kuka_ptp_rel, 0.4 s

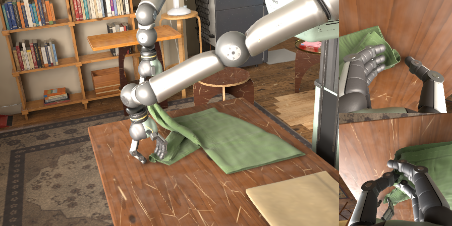R joints 104 44 -133 99 -56 4 -38, 519 -310 911, 0 0 -100, -100 -1 0, 0, tips 0 0 140, 23 -6 140, 0 16 148, -23 -3 141. L joints 56 -17 -16 13 -36 -76 -114, 602 -40 801, -16 -2 -99, 98 15 -16, 40, tips 0 28 143, 23 -29 146, 0 -29 146, -23 -29 146. Torso joints 822. Base. Camera 823 1177 1509, -22 -89 -41, -96 27 -8

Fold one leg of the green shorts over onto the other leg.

L: PTP_REL {A1 -2.79, A2 0.60, A3 0.45, A4 5.19, A5 -2.44, A6 -2.70, A7 2.26}
L: GRIP(27.2)
L: SET_thumb({thumb_x 0.0, thumb_y -4.4, thumb_z 0.1})
L: SET_index({index_x 0.0, index_y 4.7, index_z 0.1})
L: SET_middle({middle_x 0.0, middle_y 4.0, middle_z 0.1})
L: SET_ring({ring_x 0.0, ring_y 4.3, ring_z 0.0})
